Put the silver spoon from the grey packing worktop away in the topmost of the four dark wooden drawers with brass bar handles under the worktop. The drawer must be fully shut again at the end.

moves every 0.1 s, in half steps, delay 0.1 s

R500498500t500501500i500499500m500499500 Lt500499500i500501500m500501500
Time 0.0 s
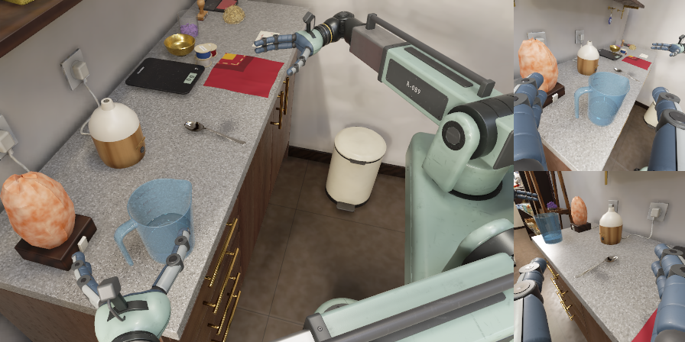C546 R514635487417512445444498583126t500425646i512574647m488574647e573625497 L457621327475516595596490527126t500575645i512426647m488426647e496612277

R496500498500502498500t500512500i500488500m500488500 L506504502496502500500t500495500i500505500m500505500
R492502493503504492500 L518510505488506497500i500505500m500505500
R487506487503508486500t500510499i500490499m500490499 L533518510478510495500t500495500i500505500m500505500
R483508483503512482500t500507499i500490499m500490499 L545526515468514494500t500496500i500504500m500504500
R477510478503514480500t500506500i500489500m500489500 L555534520462516492500t500496500i500504500m500504500
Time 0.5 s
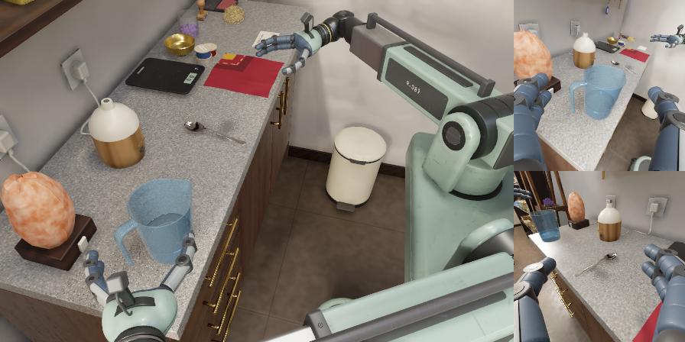C546 R513636486417517447447500585105t500438646i512560647m488560647e572624495 L460624329479525595597490524119t500569646i512432647m488432647e497610278

R475510476505516478500t500506500i500488500m500488500 L559538522458516491500
R473512476506516476500t500506500i500488500m500488500 L561540524456518491500t500498501i500503501m500503501
R473512476506516474500t500507500i500488500m500488500 L561540524456518491500t500488503i500510502m500510502
R473512476506516474500t500508500i500488500m500488500 L560540526456518491500t500496501i500503501m500503501
R473512476506516474500t500509500i500488500m500488500 L558540528456518491500t500490501i500508501m500508501
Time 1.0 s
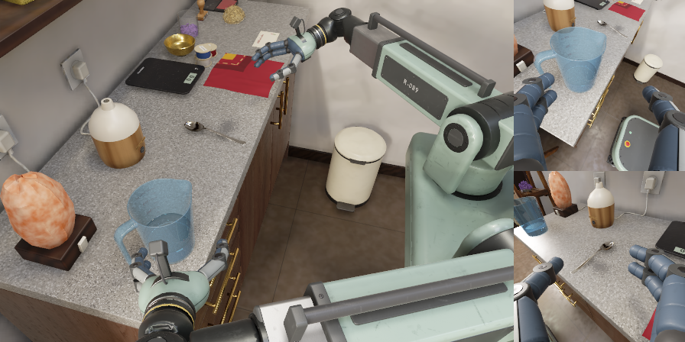C546 R507639481415533458457505590077t500448646i512542647m488542647e569618485 L474633333493554584598490515102t500560648i512441648m488441648e502604287

R473512476506518474500t500509500i500490500m500490500 L556542532457520489500t500506497i500495498m500495498
R471512476506518474500t500509500i500495500m500495500 L554542534457520489500t500507498
R472514474506518474500t500509500i500496500m500496500 L550544537457520489500t500507498
R470516474504518474500t500511500i500498500m500498500 L549544541458520491500
R470516474504518474500t500508499i500492499m500492499 L545548547458520491500
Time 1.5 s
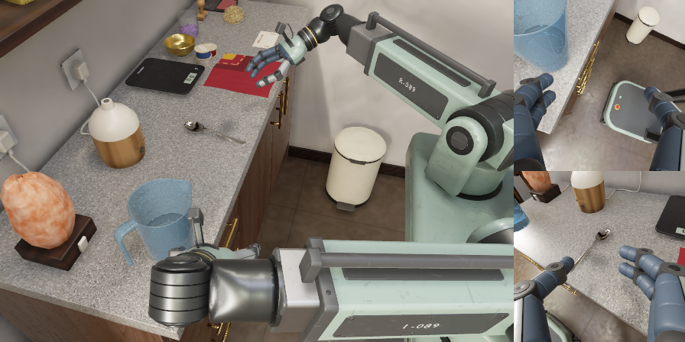C546 R501643476419551471471508595052t500462646i512531647m488531647e564613474 L486643340508578562599486504110t500565646i512437647m488437647e505600302

R470516474504518472500t500505500i500499500m500499500 L545550553458520491500
R468516472506518472500t500509498i500494499m500494499 L542554557456520493500
R468516472506520472500t500501500i500503500m500503500 L542556559456520495500
R466518470506520472500 L542562563456520499500
R466520470504520472500 L542568565458518503500
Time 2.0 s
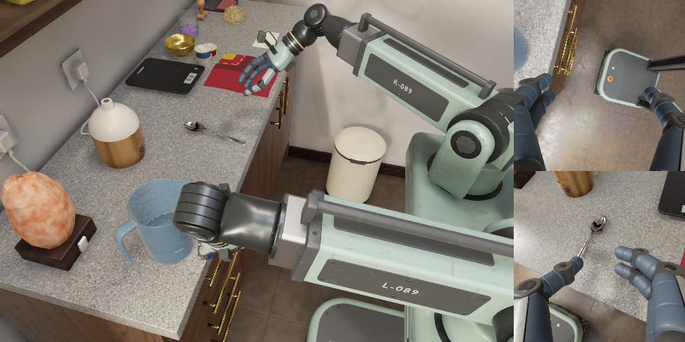C546 R495647471428567483486510599039t500471645i512527646m488527646e555608463 L496656351520593532598480495111t500565645i512437646m488437646e508602324

R464522470504522470500 L540574565457518507500
R462524469504522470500 L538580563459516511500
R460524467504524470500 L536586558461516517500
R460526467504524470500 L533590554464516524500
R460526467504524470500 L527590548466516528500
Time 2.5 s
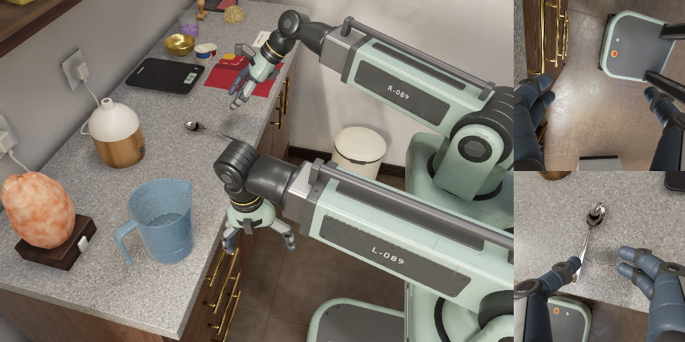C546 R487653464443582496505508600044t500469645i512530646m488530646e542605452 L504673364515599499598485488111t500565645i512437646m488437646e515612350

R462526467504524472500 L519586541470516532500
R462526469504522472500 L510582535474518534500
R464528472502522472500 L500576530479518539500
R466530474502522472500 L488570525483518541500
R471532476502522474500 L479562521487518541500
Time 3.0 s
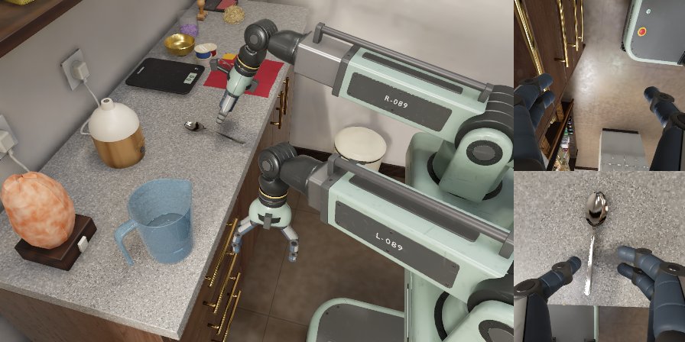C546 R479659458462592506523503597044t500469645i512530646m488530646e525605442 L506692372488597478597507477111t500565645i512436646m488436646e530627367

R477530480504520476500 L471552514491518540500
R483530487503518478500 L465542510495518540500
R489526491501514482500 L468532506498516534500
R492522495501512486500 L472522504500512526500
R496514496 L482512503501508516500
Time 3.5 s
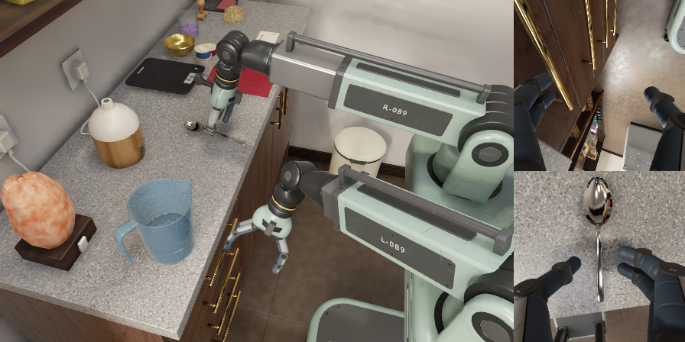C546 R475666455480597512536496593044t500469645i512530646m488530646e511608437 L499702375458588476588532464111t500565645i512436646m488436646e539640371

R498506498500504496500 L490504501
hold
R500498500
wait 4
L500498498
hold
R500496498
hold
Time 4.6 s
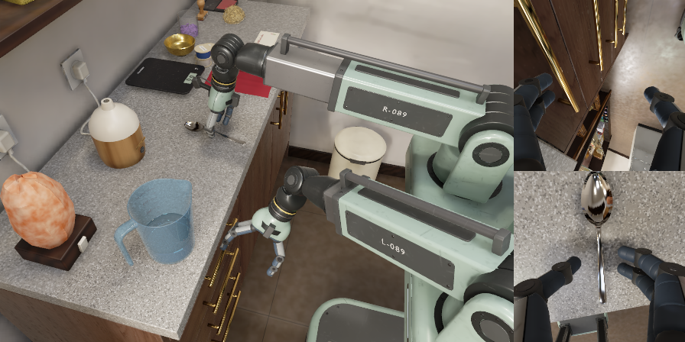C546 R475668455482598513539495592044t500469645i512530646m488530646e508609437 L497703375453585477585536462111t500565645i512436646m488436646e540642371

hold
hold
R500500500t500507500i500494500m500494500
R500504502t500503500i500498500m500498500
R500508502500498500500t500514497i500490498m500490498
R502510502t500504500i500496500m500496500
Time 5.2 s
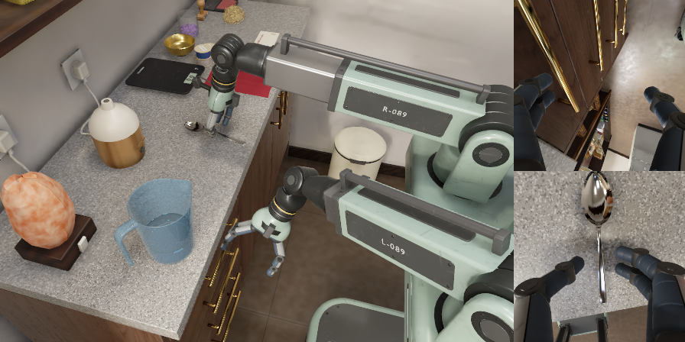C546 R475668455482598513538495592037t500473645i512527646m488527646e509609437 L497703375453585477585536462111t500565645i512436646m488436646e540642371

R502510502t500503501i500497501m500497501
R502512502500498500500i500498501m500498501
R502512502t500509497i500493498m500493498
R500512502t500521492i500484495m500484495
R500512500t500505498i500496499m500496499
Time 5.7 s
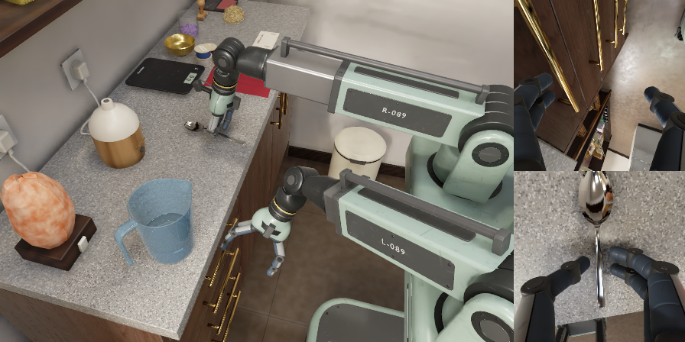C546 R476671455482598512537495593018t500483644i512518645m488518645e509611437 L497703375453585477585536462111t500565645i512436646m488436646e540642371

R500512500t500492503i500504502m500504502
R500512500t500487505i500508503m500508503
R500512500
R500512500
R500498500
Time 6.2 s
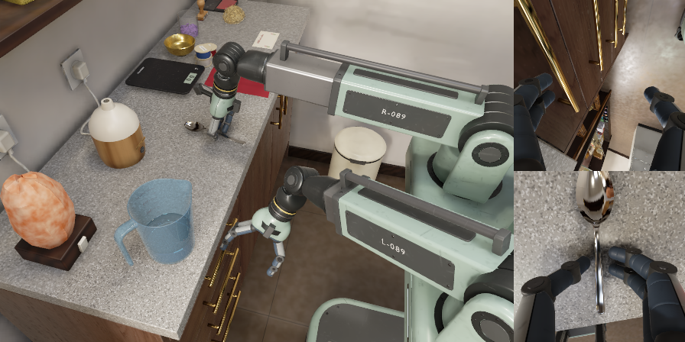C546 R476673456482598512537495593022t500480645i512519646m488519646e509613438 L497703375453585477585536462111t500565645i512436646m488436646e540642371

hold
Rt500498501m500502501
Rt500498501
Rm500502501
hold
Rt500504500i500496500m500496500
Rt500505500m500495500
R500500498t500506500i500495500m500495500
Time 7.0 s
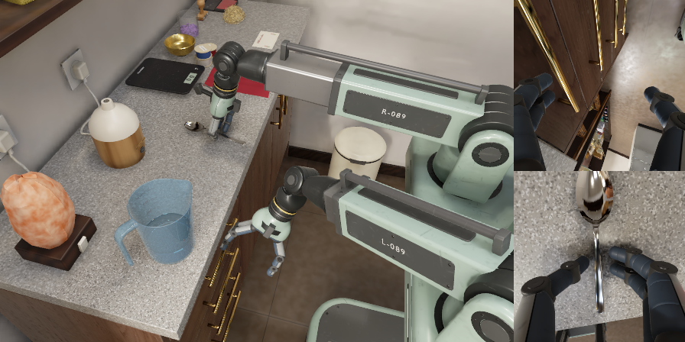C546 R476673456482598512537495593023t500480646i512519646m488520647e509613438 L497703375453585477585536462111t500565645i512436646m488436646e540642371

Rt500505500i500495500m500495500
Rt500505500i500495500m500495500
Rt500506500i500495500m500494500
Rt500506500i500495500m500494500
Rt500506500i500495500m500494500
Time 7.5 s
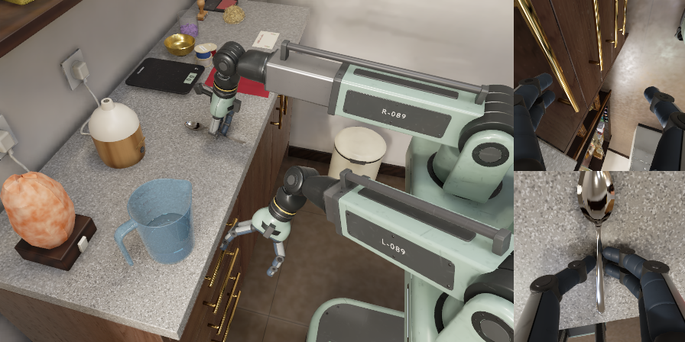C546 R476673456482598513537495593008t500488646i512512647m488514647e509613437 L497703375453585477585536462111t500565645i512436646m488436646e540642371

Rt500500499i500501500m500497500
Rt500511494i500491496m500491496
Rt500522487i500482491m500482491
Rt500530481i500475487m500475487
Rm500476488
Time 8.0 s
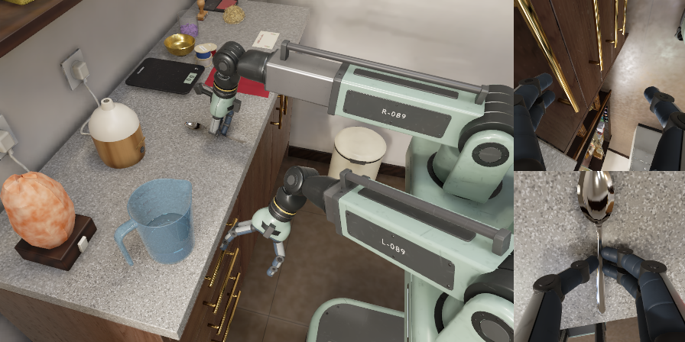C546 R476673456482598513537495593002t500491645i512510646m488511647e509613437 L497703375453585477585536462111t500565645i512436646m488436646e540642371

R498494500
R498488500t500527483m500476487
R498480500t500519488i500483491m500483491
R498468500t500518488i500484491m500485492
R500470498t500513492i500488494m500489495
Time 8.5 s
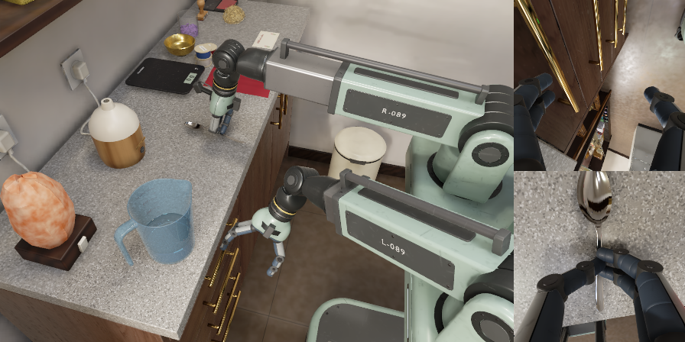C546 R475671456483598512537495593000t500499642i512505645m488505644e509612438 L497703375453585477585536462111t500565645i512436646m488436646e540642371

Rt500513493i500489495
hold
hold
hold
R502490496500492500500 L489506511500500502500
R505484490500482498500 L476514523
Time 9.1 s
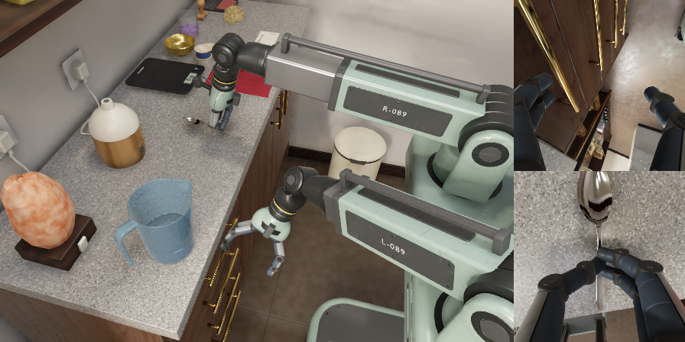C546 R476668455482598512537495593000t500499642i512505645m488505645e509609437 L497703375453585477585536462111t500565645i512436646m488436646e540642371

R507478482498470498500 L469522520498498494500
R510478473498462498500 L469528508497494484500
R512480465498458498500 L476532496494490476500
R515484459498456498500 L487532491492488471500
R517488457498454498500 L495526490492488471500
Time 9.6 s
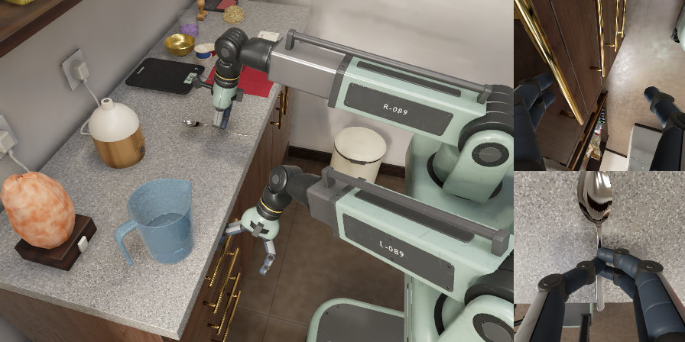C546 R477664451482598508516495599000t500499642i512505645m488505645e511606436 L492708378460588474588529464111t500565645i512436646m488436646e532646376

R519494455496454498500 L501518490494490476500
R519498453496454498500 L510506493497492482500
R519500453496454498500 L522498493499494488500
R517500453496452498500 L532492494501496488500
R517500453496452498500 L541492491501496488500
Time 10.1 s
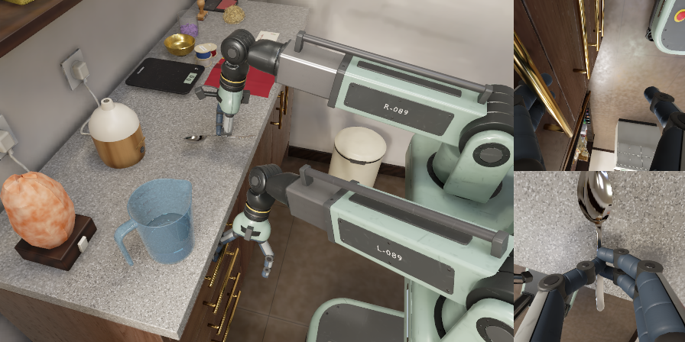C546 R481663441482598499482497598000t500499642i512505645m488505645e515605432 L493712376477592468594513469112t500565645i512435646m488436646e523647378

R517498453494454500500 L559488488499494482500i500505502
R519498453494454500500 L579484485500492476500i500510504m500505502
R519496453494454500500 L601478481498490468500i500514505m500509503
R517496453494454502500 L612476477500488464500i500515505m500510503
R515498455492454501500 L614476475499488460500i500512503m500508502
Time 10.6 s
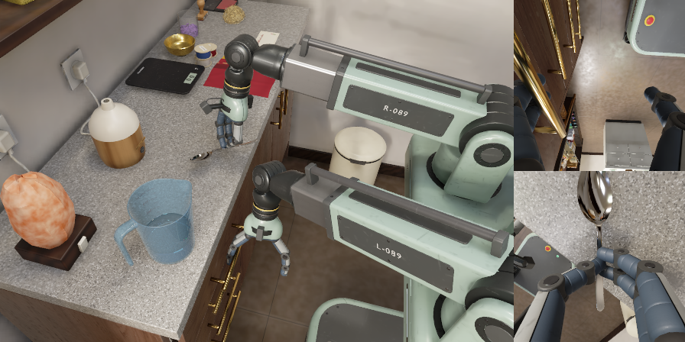C546 R485663431485598490449501586000t500499642i512505645m488505645e517605428 L506710374493594467597498475116t500565645i512431645m488433646e526644376

R515500455492454501500 L614474475499488458500i500510503
R515504457492454501500 L610474475499488456500i500508502
R515506457492454501500 L608474477499488456500t500506500i500499502m500497502
R513510459494456502500 L602474477499490458500t500508500i500495501m500494501
R510514463494460502500 L596474478500492462500i500494501m500494501
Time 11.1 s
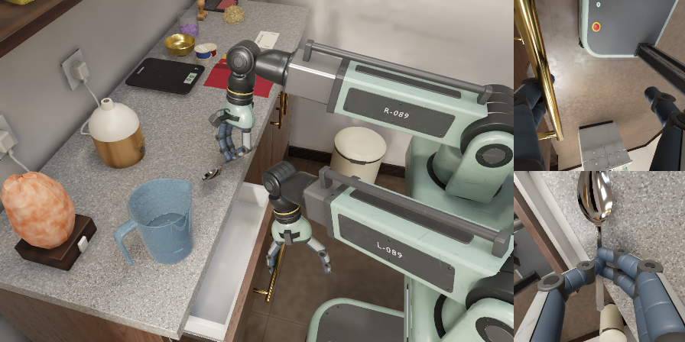C546 R488664421489597480422504563000t500499642i512505645m488505645e518606425 L530705369526591468593468484113t500566645i512437648m488435647e531641371

R508516470496468500500 L577478481500492468500t500503500i500497501m500497501
R508514476496476500500 L557484486500494476500
L533490492m500503501
Li500503501
Lm500504501
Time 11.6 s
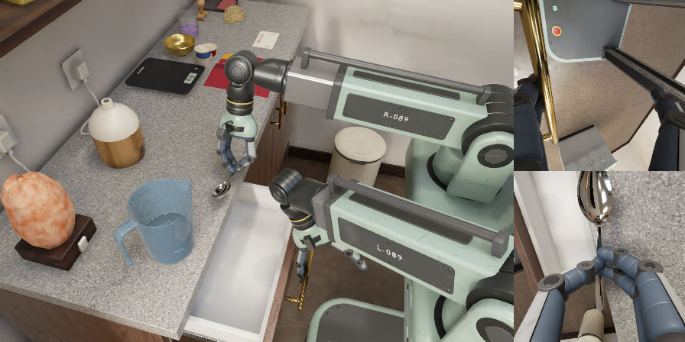C546 R490667415494597475410506543000t500499642i512505645m488505645e517609422 L546701365546583469585449488126t500573645i512427647m488425647e534641367

R500498500500500500500 Lm500504501
Li500504500
R502498498 Lm500504501
R515492487496498500500 Lm500505501
R534490472494498498500
R555508453490498495500
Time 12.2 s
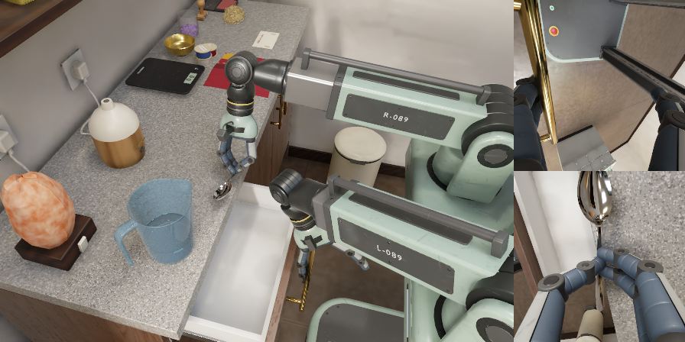C546 R491667414494596474410506542000t500499642i512505645m488505645e518609422 L547700365547583469584448489126t500573645i512429647m488427646e534642367

R568538442490498493500
R568570436490500493500
R558590438494500494500 Li500501500
R540606442t500514491i500487493m500488494 Li500501501m500505502
R523616453500500498500t500517489i500485492m500486492
